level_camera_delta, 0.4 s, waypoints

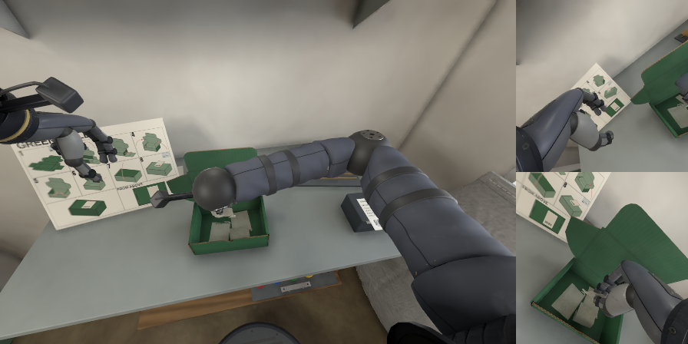R -107 439 303, 1 100 0, -19 1 98, 0, tips 15 34 124, 22 48 125, 4 45 125, -13 47 122, -28 49 109. L -309 252 270, 0 100 0, 16 0 -99, 40, tips 15 -19 124, 24 -74 125, 6 -74 125, -10 -40 66, -21 -39 60. Base. Camera 1426, 0 70 71, 100 0 0

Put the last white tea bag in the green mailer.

R474581498500501500500t501512496i499492497m500497498r500500500l500500500 L501500501500500500501t500500500i500500500m500501500l500500500 B500500500
